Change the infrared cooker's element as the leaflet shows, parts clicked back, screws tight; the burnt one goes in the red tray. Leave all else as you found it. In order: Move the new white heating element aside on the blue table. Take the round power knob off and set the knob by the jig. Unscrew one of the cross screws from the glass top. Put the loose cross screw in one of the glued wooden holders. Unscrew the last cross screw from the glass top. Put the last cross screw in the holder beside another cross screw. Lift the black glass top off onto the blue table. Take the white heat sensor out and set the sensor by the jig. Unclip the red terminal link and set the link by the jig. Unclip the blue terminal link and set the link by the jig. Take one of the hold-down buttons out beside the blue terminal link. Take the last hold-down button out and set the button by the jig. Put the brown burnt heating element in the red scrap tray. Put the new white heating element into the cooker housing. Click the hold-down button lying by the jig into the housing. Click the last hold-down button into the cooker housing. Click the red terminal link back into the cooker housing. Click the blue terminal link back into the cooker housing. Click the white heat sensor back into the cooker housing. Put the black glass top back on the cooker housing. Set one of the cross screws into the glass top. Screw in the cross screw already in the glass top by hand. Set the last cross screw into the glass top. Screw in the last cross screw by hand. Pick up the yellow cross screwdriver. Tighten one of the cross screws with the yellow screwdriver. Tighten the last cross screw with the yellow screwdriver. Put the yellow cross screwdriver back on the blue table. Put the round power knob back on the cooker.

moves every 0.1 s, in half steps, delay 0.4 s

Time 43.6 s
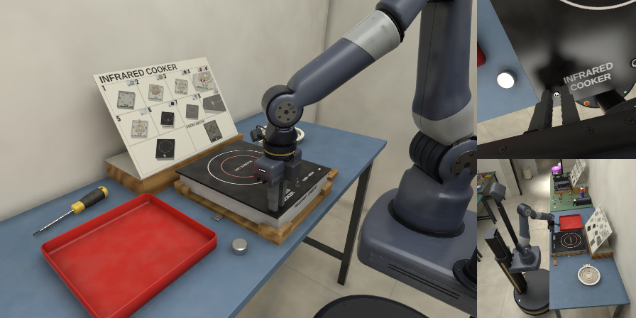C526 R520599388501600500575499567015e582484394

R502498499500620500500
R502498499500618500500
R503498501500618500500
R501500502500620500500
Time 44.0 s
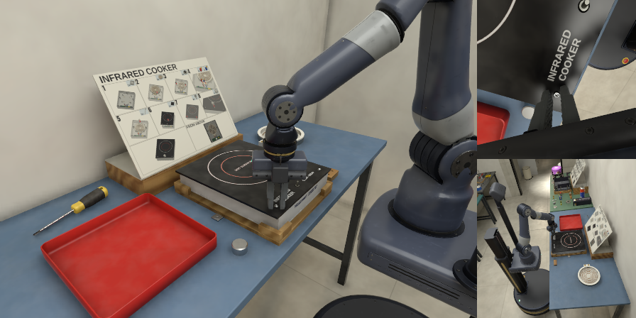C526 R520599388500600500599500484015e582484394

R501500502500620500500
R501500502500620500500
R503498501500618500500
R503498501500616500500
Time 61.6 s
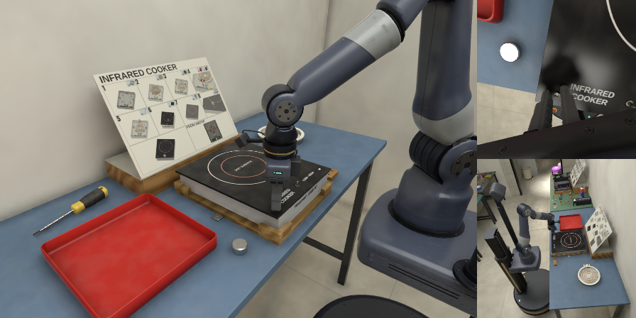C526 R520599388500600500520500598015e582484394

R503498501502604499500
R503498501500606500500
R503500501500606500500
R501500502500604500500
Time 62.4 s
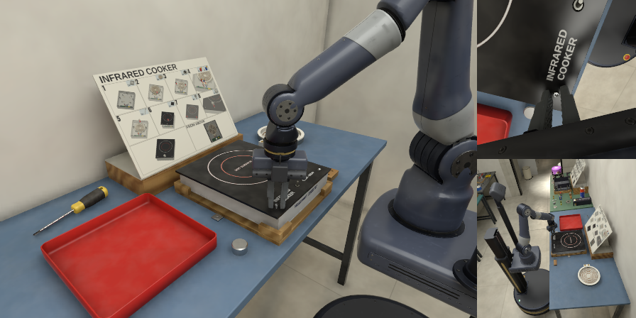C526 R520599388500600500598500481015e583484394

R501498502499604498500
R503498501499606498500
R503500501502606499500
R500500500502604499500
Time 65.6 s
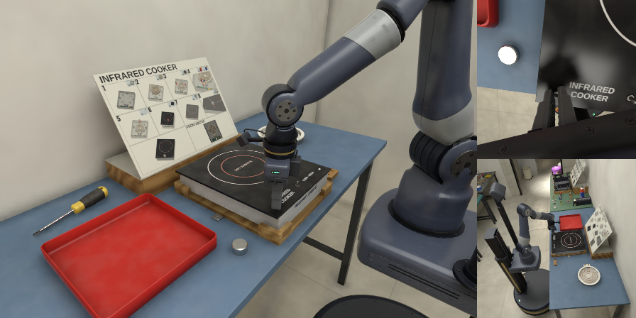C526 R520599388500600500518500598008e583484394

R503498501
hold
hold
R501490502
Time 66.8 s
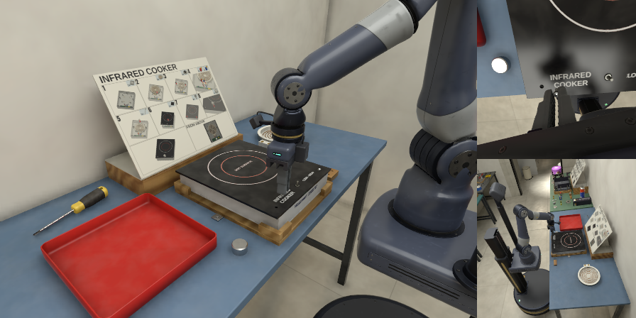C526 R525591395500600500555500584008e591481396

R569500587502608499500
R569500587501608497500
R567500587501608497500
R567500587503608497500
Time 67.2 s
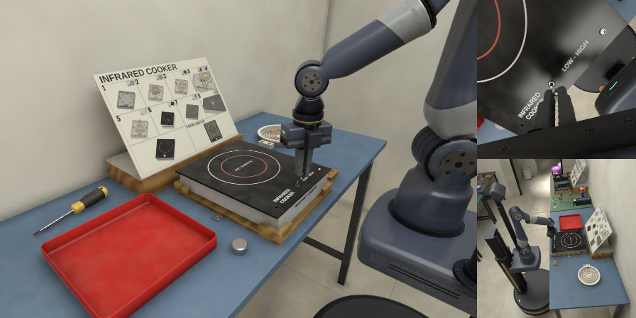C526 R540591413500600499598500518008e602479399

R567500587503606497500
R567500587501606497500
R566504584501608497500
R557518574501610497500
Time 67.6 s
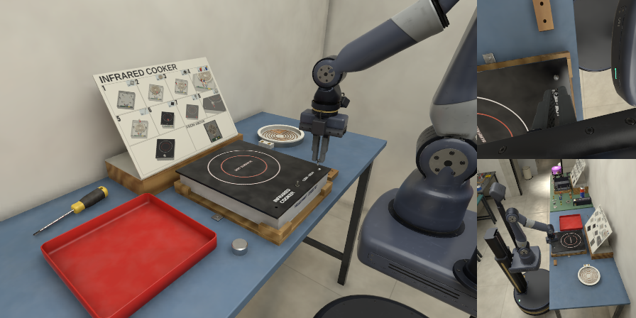C526 R555591432499600499580500440009e610478399

R544538558501608497500
R524570533501606497500
R510586513502598499500
R503560503502564499500
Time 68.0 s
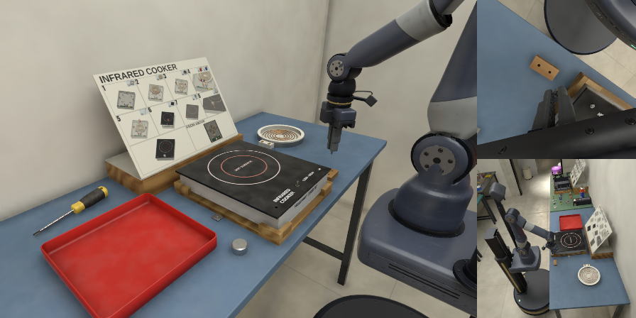C526 R569592450500600499510499400008e611478400

hold
R500500500
R500500500
hold
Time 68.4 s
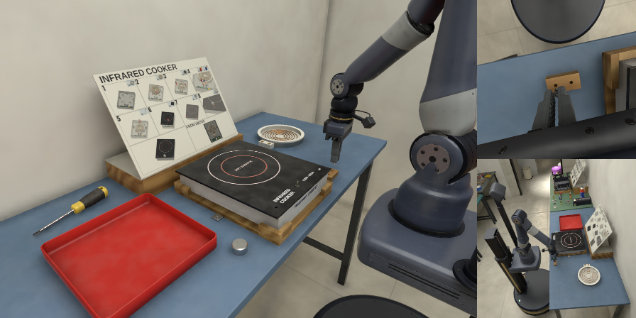C526 R574607456500600499440500420008e603480412

R501504502
R500508504
R500510504
R501510502
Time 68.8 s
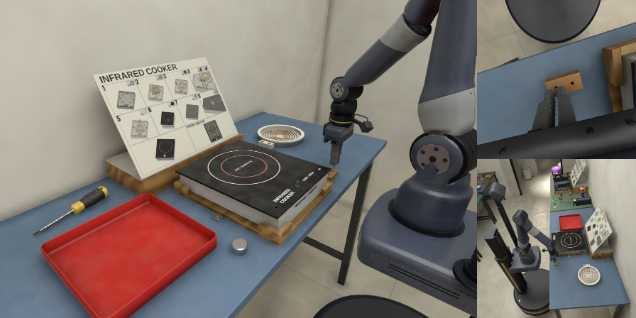C526 R574607456500600500437500423008e602481414

R500510500
R500510500
R500510500
R502508499
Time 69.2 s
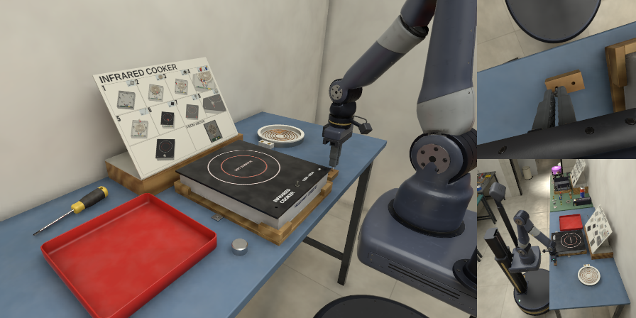C526 R574609457500600500437500422008e601481416

R502510499
R502510499
R500510500
R500508500
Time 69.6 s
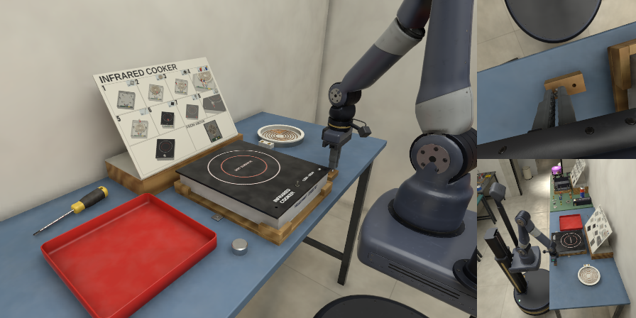C526 R574611457500600500437500422008e599482418

R503506501
hold
hold
R500500500
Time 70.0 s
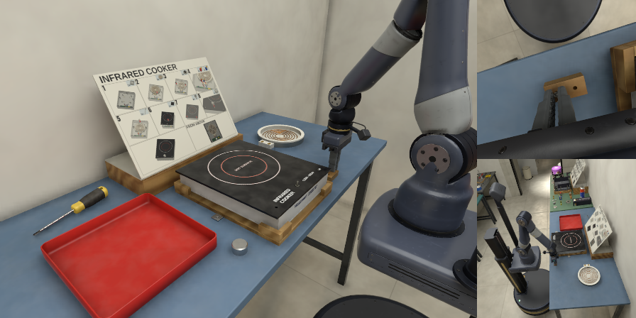C526 R573614457500600500437500422008e598483420

R500500500500500500510
R500500500500500500508
hold
hold
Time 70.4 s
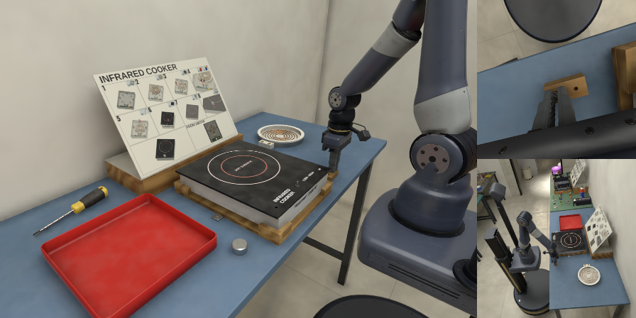C526 R574614457500600500437500422008e598483421

R500496500
R500474500
R502452499500508500500
R502442499500544500500
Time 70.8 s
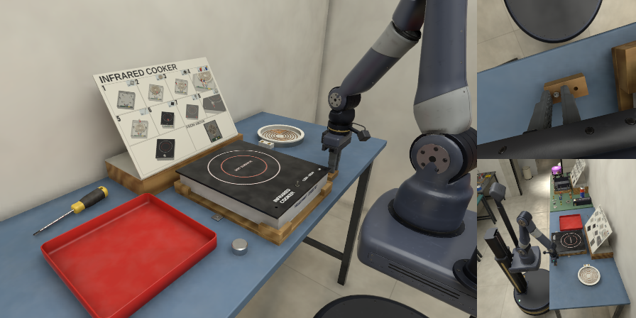C526 R574614457500600500437500422016e598483421

R500442500500584500500
R496446495500602500500
R494452490499604498500
R488462481497604499500
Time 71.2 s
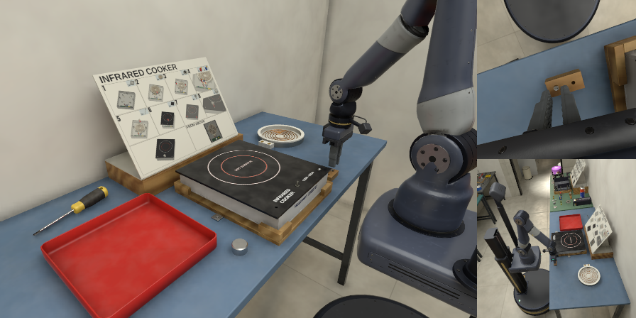C526 R574607457500600500432500427016e601481416

R481474475500604500500
R475486465500604500500
R470494458500604500500
R469498454500606500500
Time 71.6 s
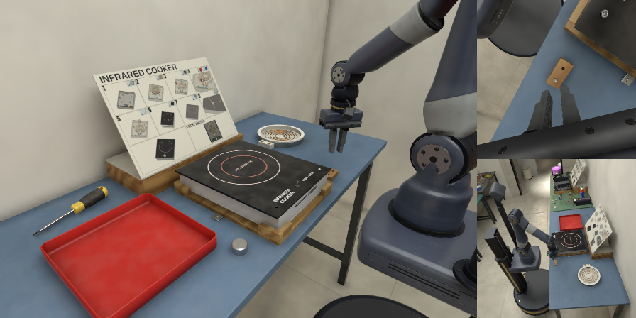C526 R573596455500600500400500494016e607479406

R468498452500606500500
R466500453498604501500
R466500451498604501500
R466500453500606500500
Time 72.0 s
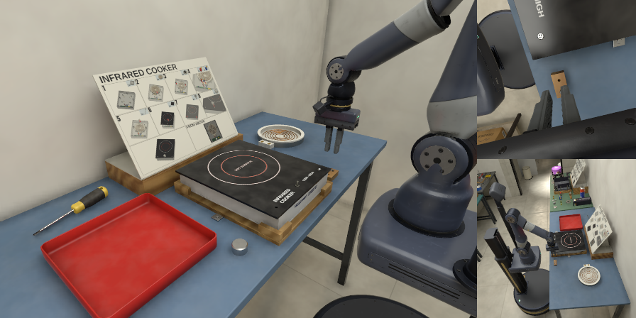C526 R567593447500600501425500566016e610479401

R470500456500598500500
R481500473498560501500
R494498491498522501500
hold
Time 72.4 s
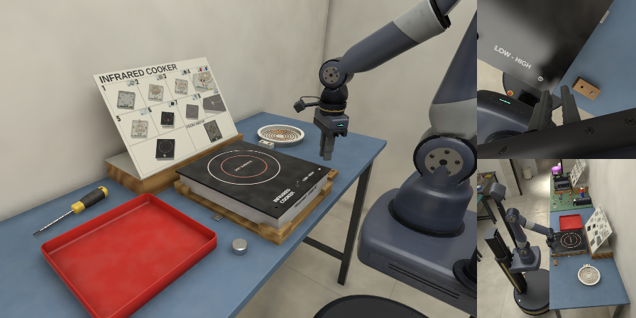C526 R559593436500600500495500600016e610478399

hold
R501516502
R501530502
R501528502
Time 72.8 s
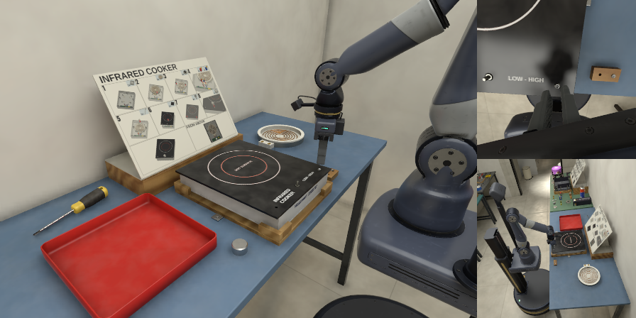C526 R555593432500600500532500595016e610478399

R501520502
R501514502
R501510502
hold
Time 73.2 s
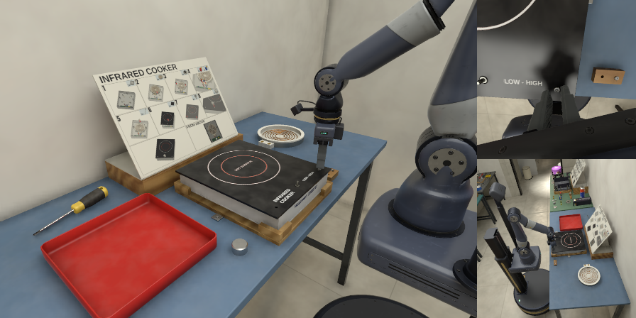C526 R555597432500600500531500595016e607479401

R502502499
R502502499500500500484
hold
hold
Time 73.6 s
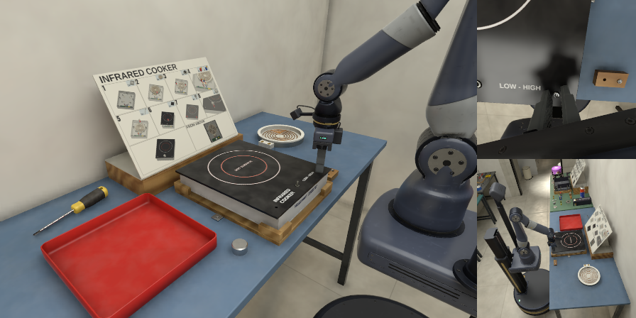C526 R555600432500600500531500595016e604479403

hold
hold
hold
hold
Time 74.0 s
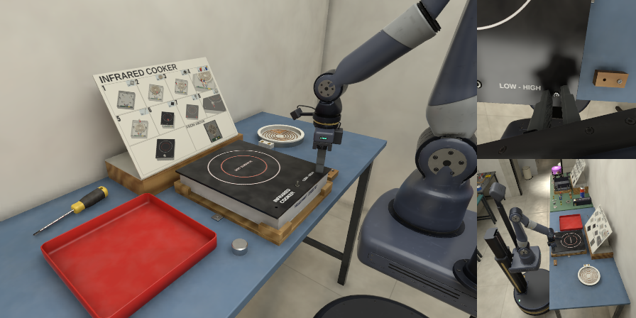C526 R555600432500600500531500595016e605479402

hold
R502500499500450500500
R502500499500400500500
R502498499500384500500
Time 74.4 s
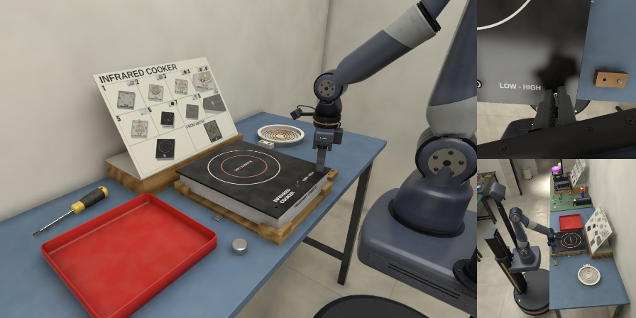C526 R555600432500600500531500595007e605479402

R502498499500382500500
R502498499498382501500
R502498499498382501500
R502498499500380500500
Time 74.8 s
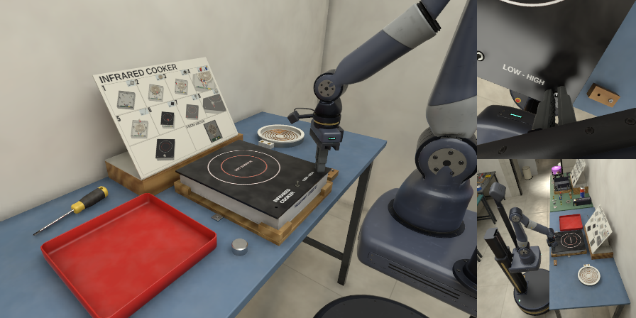C526 R555600432500600500484500599007e605479402

R502498499500380500500
R502498499498384501500
R502498499498384501500
R502498499500382500500
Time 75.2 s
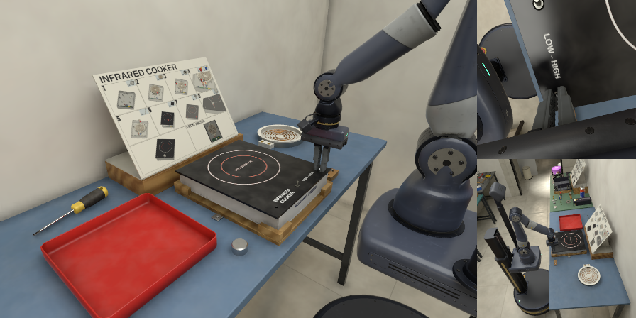C526 R555600432500600500413500549007e605479402

R502498499500382500500
R502498499498380501500
R502498499498380501500
R502498499500382500500
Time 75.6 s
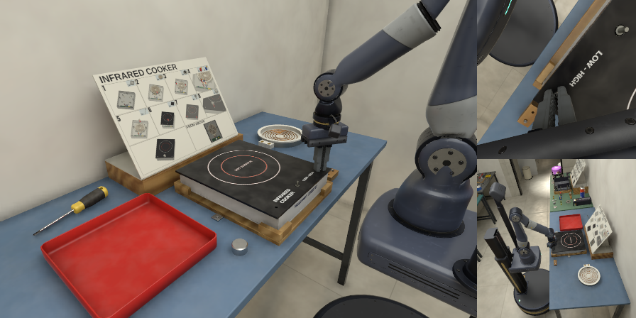C526 R555600432500600500407500463007e605479402

R502498499500382500500
R502498499500382500500
R502498499500382500500
R502498499498382501500
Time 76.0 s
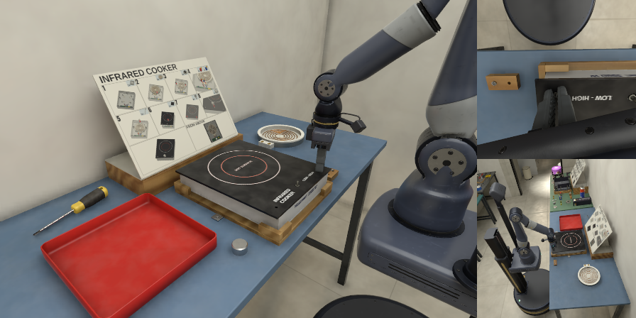C526 R555599432500600500471500404007e605479402

R502498499498380501500
R502498499500382500500
R502498499500382500500
R502498499500382500500
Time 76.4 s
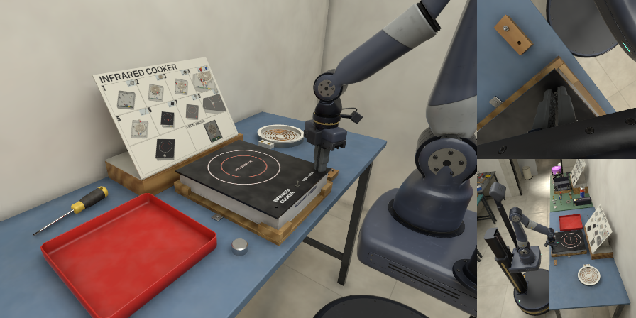C526 R555599432500600500557500418007e605479402

R502498499498380501500
R502498499498380501500
R502498499498390501510
R502498499500432500507
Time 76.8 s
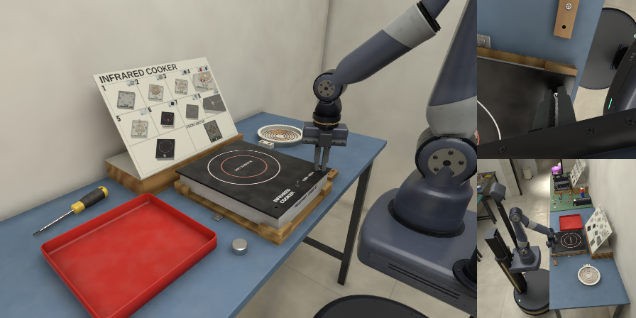C526 R555599432500600500600500493007e605479402

R500500500500476500500
hold
R501500502500508500500
R501498502500550500500
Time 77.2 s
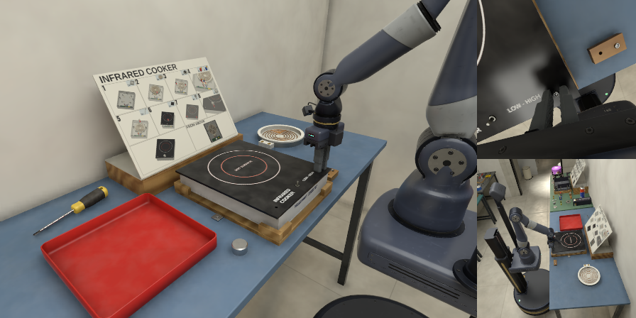C526 R555599432500600500573500569017e605479402

R501498502500596500500
R500498500500614500500
R500500500500618500500
R500500500500618500500
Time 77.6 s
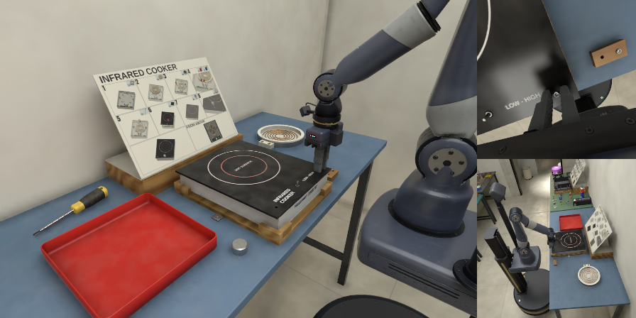C526 R555599432501600500575499566014e605479402

R503500501502620499500
R503500501502620499500
R500500500500620500500
R500498500500618500500
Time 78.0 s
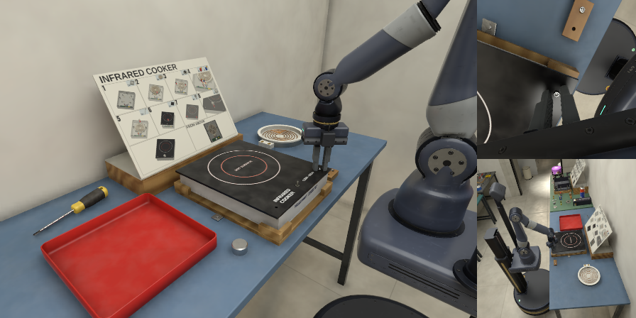C526 R555599432500600500599500488014e605479402

R500498500499618498500
R502500499500618500500
R501500502500620500500
R501500502500618500500
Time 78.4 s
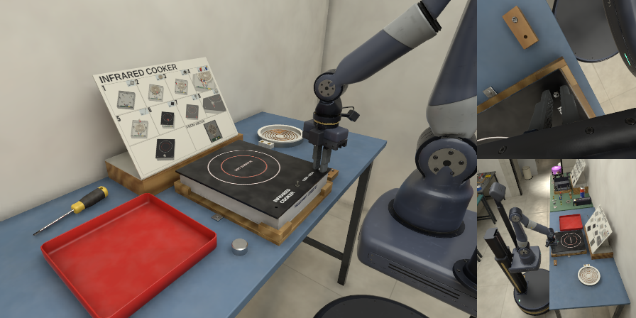C526 R555599432500600500552500414014e605479402

R500500500500618500500
R502500499500618500500
R502498499500618500500
R500500500500618500500
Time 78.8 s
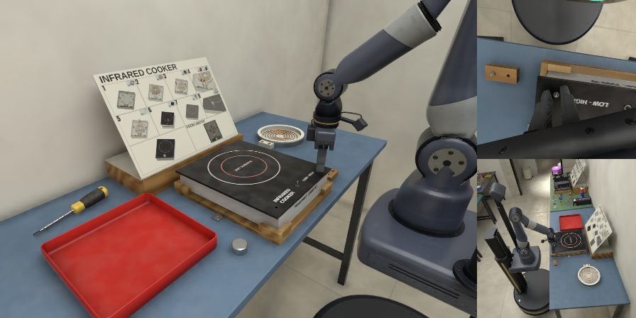C526 R555599432500600500466500406014e605479402

R501500502500618500500
R501500502500620500500
R500498500500618500500
R502500499500618500500
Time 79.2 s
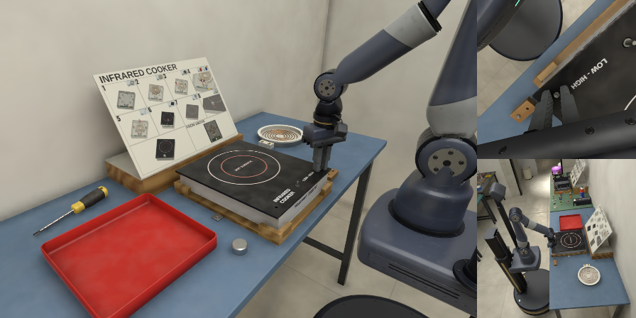C526 R555599432500600500405500468014e605479402

R502500499500618500500
R501500502500618500500
R501498502500620500500
R500500500500618500500
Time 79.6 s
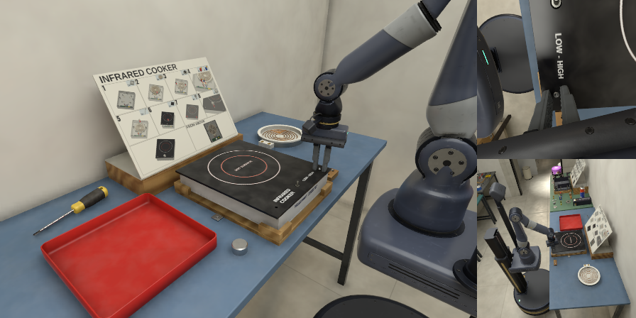C526 R555599432500600500416500554014e605479402

R500500500500608500486
R500500500500570500500
hold
R502500499
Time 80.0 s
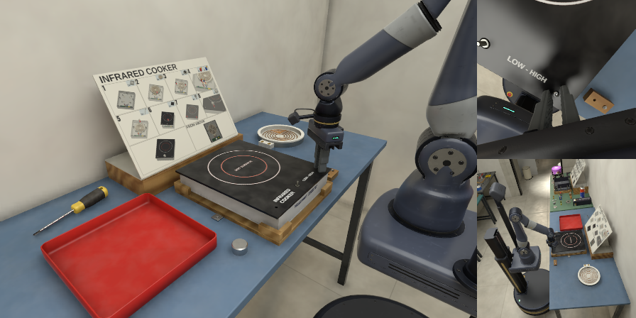C526 R555599432500600500490500600014e605479402

hold
R502500499499500498500
hold
hold
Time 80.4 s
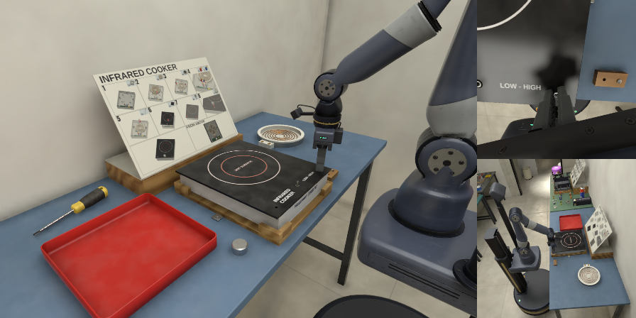C526 R555599432500600500531500595007e605479402

R502500499500450500500
R502500499498400501500
R502500499498382501500
R502500499500382500500
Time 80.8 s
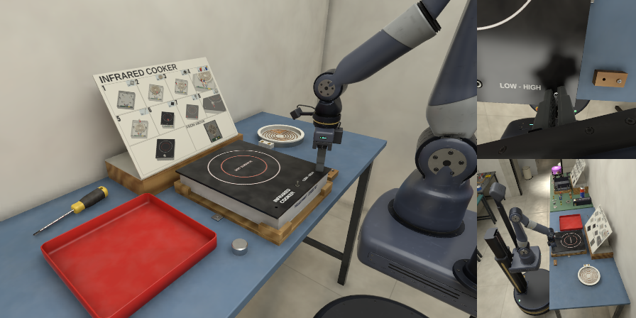C526 R555599432500600500531500595007e605479402

R502500499500382500500
R502500499498382501500
R502500499498382501500
R502500499498382501500
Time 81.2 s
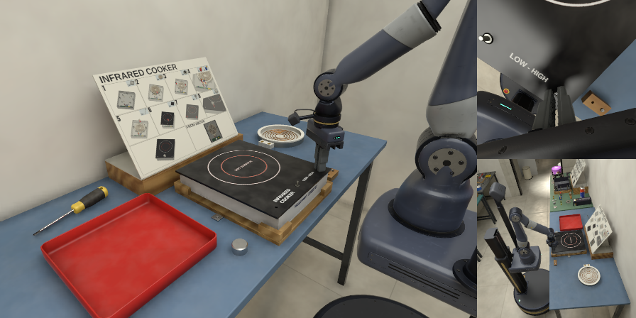C526 R555599432500600500462500593007e605479402

R502500499500382500500
R502500499500382500500
R502500499500380500500
R500500500498380501500
